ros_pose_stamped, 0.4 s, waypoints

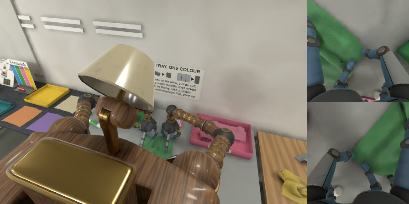R 722 -17 820, 0 0 -100, -8 100 0, 33, tips 0 -25 179, 146 0 158, 0 27 178, -146 0 157. L 681 149 820, 0 0 -100, 6 100 0, 34, tips 0 27 178, 143 0 160, 0 -27 178, -146 0 157. Base. Camera -249 -229 1908, 75 27 -60, 34 -94 -1
right_pose: {position: {x: 0.7224, y: -0.0165, z: 0.8202}, orientation: {x: -0.039, y: 0.999, z: 0.000, w: 0.001}}
right_gripper: {position: 0.0327}
right_thumb: {thumb_x: 0.0000, thumb_y: -0.0253, thumb_z: 0.1788}
right_index: {index_x: 0.1460, index_y: -0.0001, index_z: 0.1575}
right_middle: {middle_x: 0.0002, middle_y: 0.0270, middle_z: 0.1785}
right_ring: {ring_x: -0.1462, ring_y: 0.0002, ring_z: 0.1574}
left_pose: {position: {x: 0.6805, y: 0.1494, z: 0.8199}, orientation: {x: 0.031, y: 1.000, z: -0.001, w: 0.002}}
left_gripper: {position: 0.0340}
left_thumb: {thumb_x: 0.0000, thumb_y: 0.0267, thumb_z: 0.1783}
left_index: {index_x: 0.1428, index_y: 0.0001, index_z: 0.1604}
left_middle: {middle_x: -0.0001, middle_y: -0.0268, middle_z: 0.1785}
left_ring: {ring_x: -0.1462, ring_y: -0.0002, ring_z: 0.1575}
base: {forward: 0.0000, left: 0.0000, turn_left: 0.000}

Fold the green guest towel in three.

right_pose: {position: {x: 0.7221, y: -0.0163, z: 0.8181}, orientation: {x: -0.040, y: 0.999, z: 0.000, w: 0.000}}
right_gripper: {position: 0.0208}
right_thumb: {thumb_x: 0.0000, thumb_y: -0.0178, thumb_z: 0.1787}
right_index: {index_x: 0.1462, index_y: -0.0001, index_z: 0.1573}
right_middle: {middle_x: 0.0003, middle_y: 0.0219, middle_z: 0.1783}
right_ring: {ring_x: -0.1463, ring_y: 0.0002, ring_z: 0.1576}
left_pose: {position: {x: 0.6802, y: 0.1496, z: 0.8180}, orientation: {x: 0.031, y: 1.000, z: 0.000, w: 0.001}}
left_gripper: {position: 0.0240}
left_thumb: {thumb_x: 0.0000, thumb_y: 0.0227, thumb_z: 0.1783}
left_index: {index_x: 0.1469, index_y: 0.0001, index_z: 0.1566}
left_middle: {middle_x: -0.0001, middle_y: -0.0216, middle_z: 0.1793}
left_ring: {ring_x: -0.1456, ring_y: -0.0002, ring_z: 0.1577}
base: {forward: 0.0001, left: -0.0001, turn_left: 0.000}
